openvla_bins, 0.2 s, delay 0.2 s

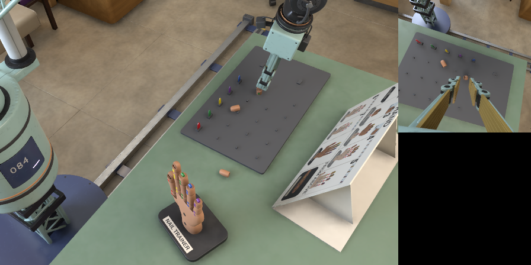R 199 -162 1252, -14 49 86, 41 -76 50, 30. Base. Camera 968, -5 -63 -78

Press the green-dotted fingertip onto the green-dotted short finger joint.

128 129 128 133 124 126 43 128 128 128
